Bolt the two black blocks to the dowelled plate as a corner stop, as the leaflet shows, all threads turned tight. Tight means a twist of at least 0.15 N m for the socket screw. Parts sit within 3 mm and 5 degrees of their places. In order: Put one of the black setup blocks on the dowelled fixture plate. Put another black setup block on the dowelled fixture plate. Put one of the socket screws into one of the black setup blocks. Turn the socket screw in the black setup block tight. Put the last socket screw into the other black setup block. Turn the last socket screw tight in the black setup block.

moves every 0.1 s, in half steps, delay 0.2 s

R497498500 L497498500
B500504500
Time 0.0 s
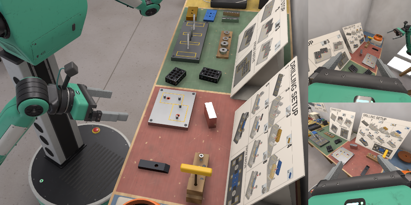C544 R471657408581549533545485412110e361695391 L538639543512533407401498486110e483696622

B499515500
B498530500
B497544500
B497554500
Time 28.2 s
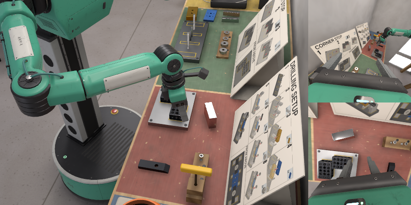C544 R516701433516599497508495400027e419642412 L562639580512534407401498486110e507695659

R527494399500478517500
R526502408501480516500
R518520434502486511500
R508534461500492507500
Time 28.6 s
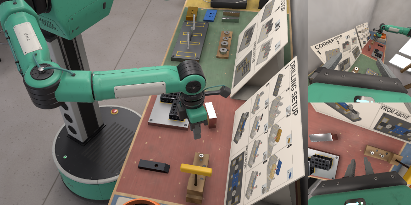C544 R523699411504600500525499403026e430639417 L562639580512534407401498486110e507695659

R500534486499496502500
R498524496
R497516498
R497510500
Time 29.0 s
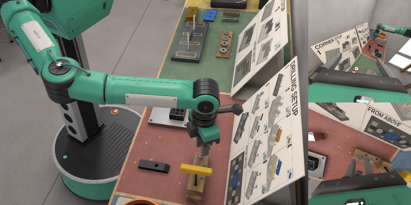C544 R525706403500600501531501405026e435642420 L562639580512534407401498486110e507695659

R497506500
R497502500
hold
R497500500
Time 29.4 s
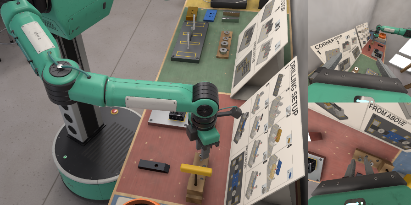C544 R525708403501600500531500405026e435643420 L562639580512534407401498486110e507695659

hold
hold
hold
R493504500
R490512497499500502500
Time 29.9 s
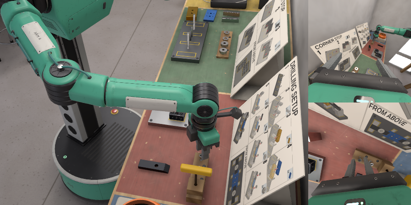C544 R525708403501600500531500405026e435643420 L562639580512533407401498486110e507695659

R490516497
R494516498
R496516499
R497512500
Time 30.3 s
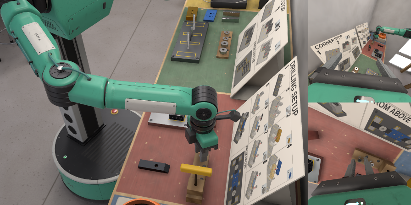C544 R524711403500600500531500405026e434644420 L562639580512533407401498486110e507695659

R497506500
hold
hold
R497498500500500500474
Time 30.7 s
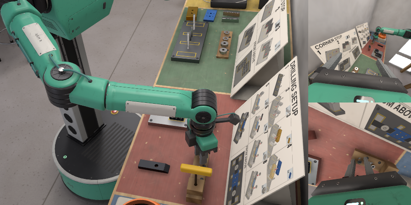C544 R524713403500600500531500405026e434645421 L562639580512533407401498486110e507695659

hold
hold
hold
hold
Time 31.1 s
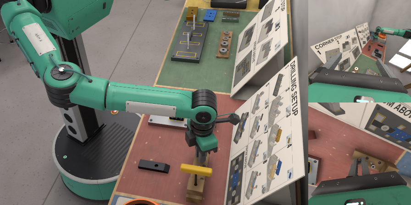C544 R524714403500600500531500405012e434645421 L562639580512533407401498486110e507695659

hold
R497486500
R497470500
R497446500
R496434502500494500500
R491442520500464500500
R484462543500430500500
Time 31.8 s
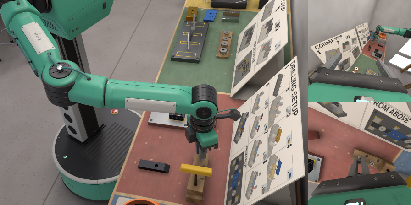C544 R524706403500600500531500405012e434641419 L562639580512533407401498486110e507695659

R479480557502406501500
R479490561500396503500
R479494564500394503500
R479494564502394501500
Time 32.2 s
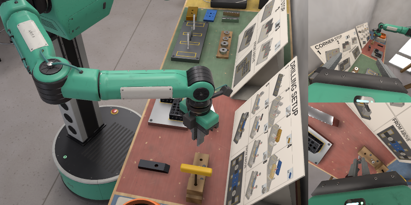C544 R521699412500600500576500435012e429638416 L562639580512533407401498486110e507695659

R479494564502394501500
R479496564502394501500
R478496563500394503500
R478496563499394502500
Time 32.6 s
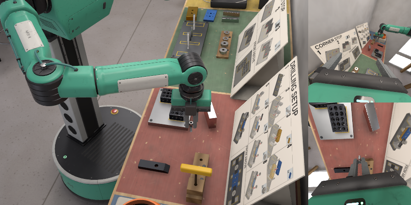C544 R518698426500600500600500507012e426638415 L562639580512533407401498486110e507695659

R479494564500394500500
R479494564502392501500
R479494564500392503500
R480498562499396502500
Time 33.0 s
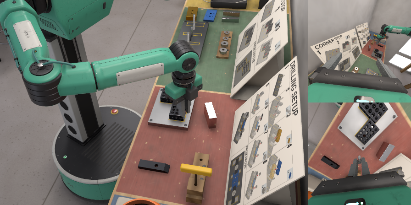C544 R514697440501600500565500576012e425637414 L562639580512533407401498486110e507695659

R485508553499414502500
R487518540502434501500
R489522522502462501500
R494520508500486500500
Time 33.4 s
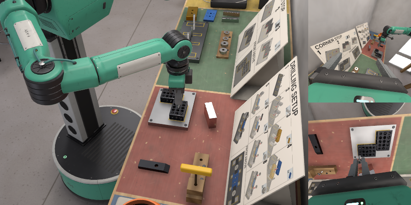C544 R510698452500600500501500600012e427637415 L562639580512533407401498486110e507695659

R497514500
R498508499
R497504500
hold
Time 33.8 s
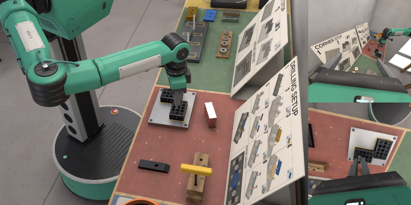C544 R510703454500600500490500599012e427639415 L562639580512534407401498486110e507695659

hold
hold
R497498498500498500500
hold
hold
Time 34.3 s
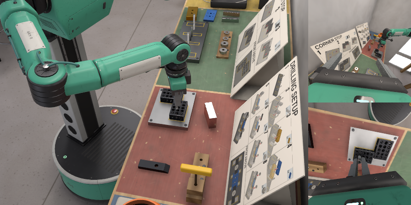C544 R510703454500600500490500599012e427639415 L562639580512533407401498486110e507695659

R497500500
hold
R497498500
hold
R498502499
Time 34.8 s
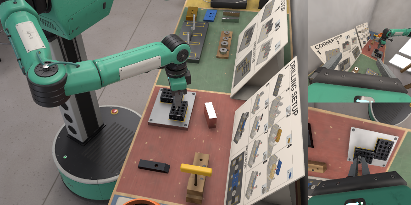C544 R510703454500600500489500599012e427639415 L562639580512533407401498486110e507695659

R501506498
R500510500
R497512500
hold
hold
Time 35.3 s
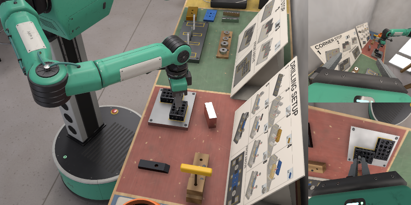C544 R510705454500600500489500599012e427640416 L562639580512533407401498486110e507695659

hold
R498506499
R498512499
R497518500
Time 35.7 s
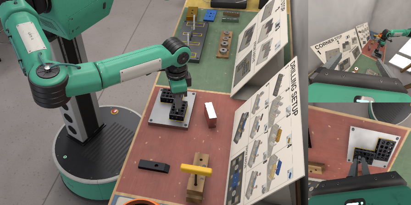C544 R510706454500600500489500599012e427641416 L562639580512533407401498486110e507695659

R497518500
R497516500
R497512500501500498500
R497508500
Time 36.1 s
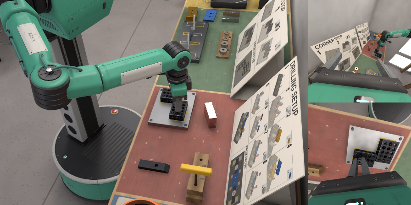C544 R510710454500600500489500599012e428643416 L562639580512534407401498486110e507695659

hold
hold
R498500499500546500500
R498500499501592498500
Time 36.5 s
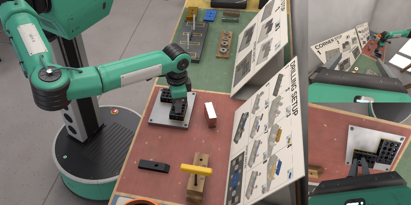C544 R510711454500600500489500599012e427643416 L562639580512533407401498486110e507695659

R497500500501610498500
R496498499501610498500e503506502
R496496499501610498500
R497496500501610498500
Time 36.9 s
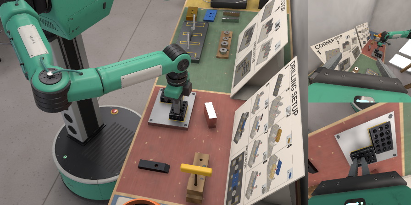C544 R510712453500600500559500581012e427645416 L562639580512534407401498486110e507695659

R497498500501612498500
R497500500501612498500
R498500499500610497500
R498498499500610497500
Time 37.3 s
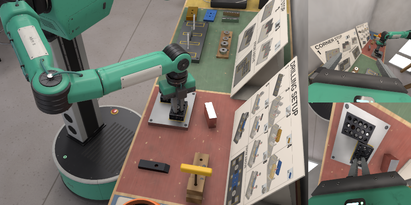C544 R510711454500600500599500512012e427648417 L562639580512533407401498486110e507695659

R497498500502610497500
R497500500502612497500e499510502
R498500499501612498500
R498500499500610497500
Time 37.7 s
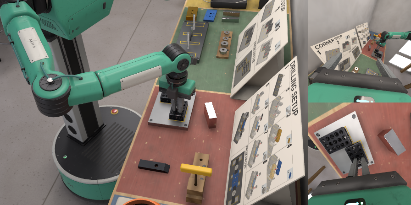C544 R510711454500600500577500436012e426650417 L562639580512533407401498486110e507696659

R498500499500610497500
R498500499500612497500
R500500497501612498500
R500500497501612498500
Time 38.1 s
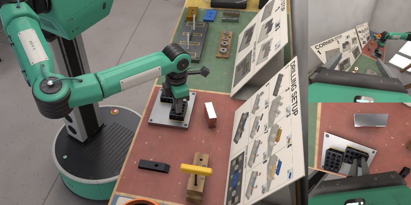C544 R510712454500600500506500400012e426653418 L562639580512533407401498486110e507696659

R498500499501610498500
R498498499500610497500
R498498499500612497500e499514504
R498500499501612498500
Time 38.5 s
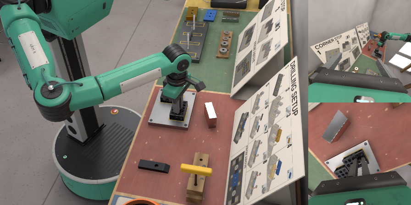C544 R510712454500600500432500427012e425658419 L562639580512533407401498486110e507696659

R497500500501610498500
R498500499501610498500
R498500499501612498500
R498500499501612498500
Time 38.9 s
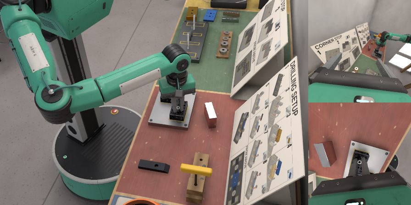C544 R510712454500600500400500500012e425661420 L562639580512533407401498486110e507695659

R497500498501612498500e500518507
R498500499501604498500
R498500499501566498500
hold
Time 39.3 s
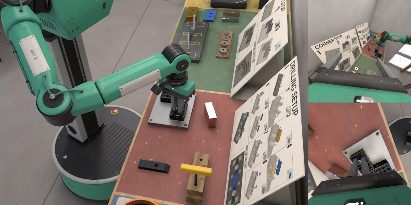C544 R510712454500600500430500572012e425665421 L562639580512533407401498486110e507695659

hold
hold
R498500499500500500510
R498500499500500500507
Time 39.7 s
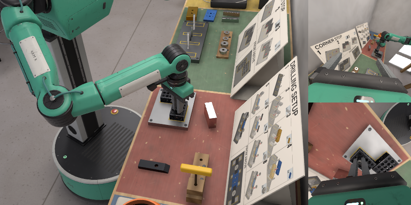C544 R510712454500600501438499579012e425666422 L562639580512533407401498486110e507695659

R497498500
hold
R497498500498476499500
R497498500498432499500
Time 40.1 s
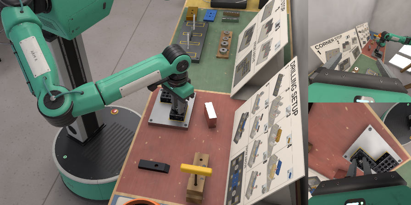C544 R510712454500600501438499579019e425666422 L562639580512533407401498486110e507695659

R497498500499398502500
R497498500499388502500
R497498500499388502500
R496498499499386502500
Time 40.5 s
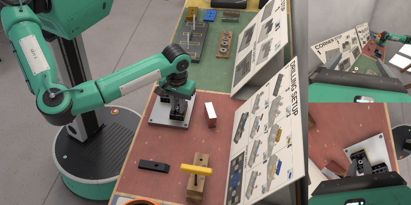C544 R510712454500600500404500527019e425662420 L562639580512533407401498486110e507695659

R497498498499386502500
R497498498500388500500
R497498500500388500500
R497498500499386502500
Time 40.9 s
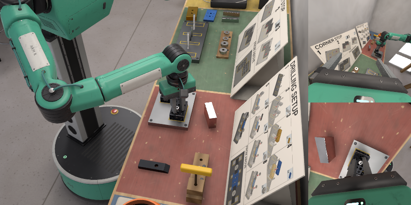C544 R510712454499600500415499447019e426658419 L562639580512533407401498486110e507696659

R497498500499386502500
R497500500500386500500
R498500499500386500500
R498498499499388502500
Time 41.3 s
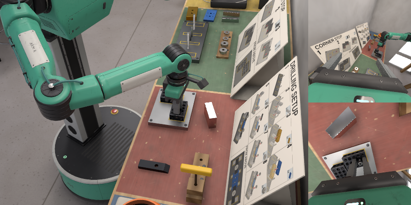C544 R510712454499600500483500401019e426654418 L562639580512533407401498486110e507696659

R497498500499388502500
R497498500500386500500
R497498500500386500500
R496498499499388502500
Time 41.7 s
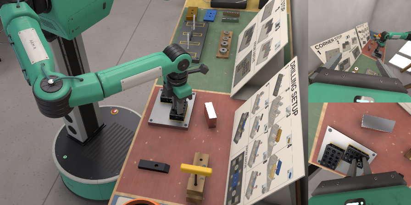C544 R510712454500600500561500421019e426651417 L562639580512533407401498486110e507696659

R497498500499388502500
R497498500499386502500
R497498500499386502500
R497498500499386502500
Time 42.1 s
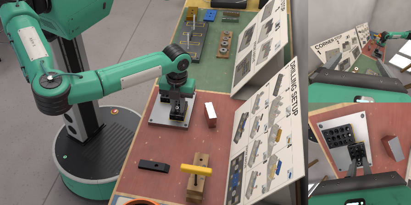C544 R510712454500600500600500492019e427648417 L562639580512533407401498486110e507696659

R498498499500388500500
R497500500499388502500
R496500499499386502500
R497498500499386502500
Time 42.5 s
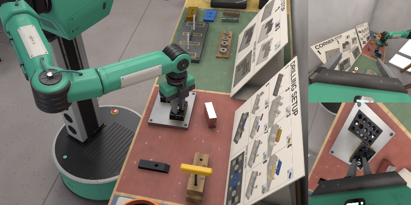C544 R510712454500600500573500568019e427645416 L562639580512533407401498486110e507696659

R497498500499388502500
R497498500499388502500
R496498499499412502500
R496498499500456500500
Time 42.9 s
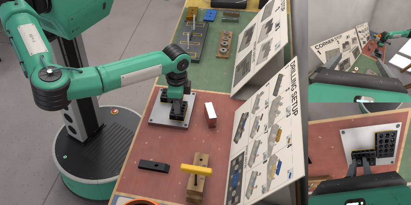C544 R510712454500600500498500600019e427643416 L562639580512533407401498486110e507696659

R498498499500488500500
hold
R497498500500500500481
hold
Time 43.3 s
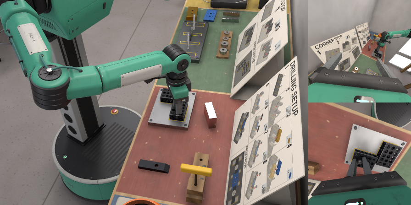C544 R510712454500600500479500598019e428642416 L562639580512533407401498486110e507696659

hold
hold
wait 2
R498500499500546500500
R498500499501592498500
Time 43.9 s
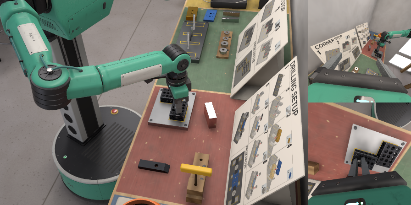C544 R510712454500600500479500598012e427642416 L562639580512533407401498486110e507696659

R497498500501612498500
R497498500501614498500
R497500500501614498500
R498498499501612498500
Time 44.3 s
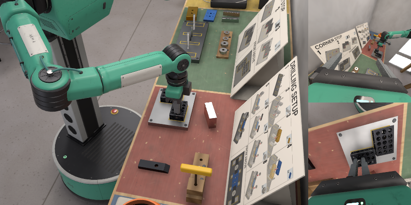C544 R510712454500600500551500586012e427645416 L562639580512534407401498486110e507696659

R498498499500612497500
R497500500500614497500
R497500500501614498500
R498498499502612497500e497508500
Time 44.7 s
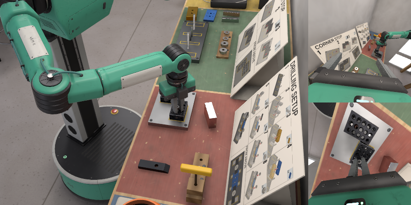C544 R510712454500600499598500521012e427648417 L562639580512533407401498486110e507695659

R496498499501612498500
R497498500501614498500
R497500500501614498500
R498498499500612497500
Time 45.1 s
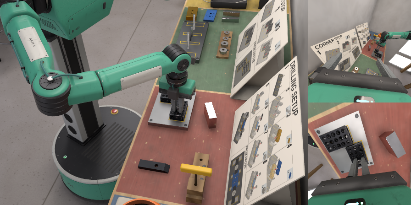C544 R510712454499600500581500441012e427650417 L562639580512533407401498486110e507695659

R498498499500612497500
R498498499501614498500
R498498499501614498500
R498498499500614497500e500510503
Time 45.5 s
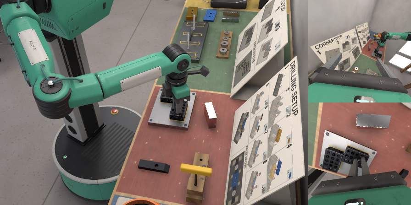C544 R510712454499600500511500401012e426654418 L562639580512533407401498486110e507695659

R498500499500614497500
R500498497501612498500
R500498497501612498500
R498498499501614498500
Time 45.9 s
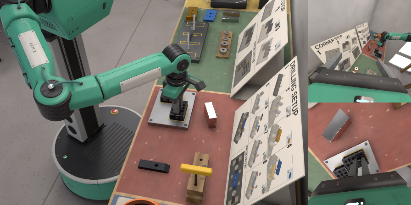C544 R510712454499600500434500425012e426657418 L562639580512533407401498486110e507696659

R498498499500614497500
R498500499500614497500
R497500498501612498500
R497500498501612498500
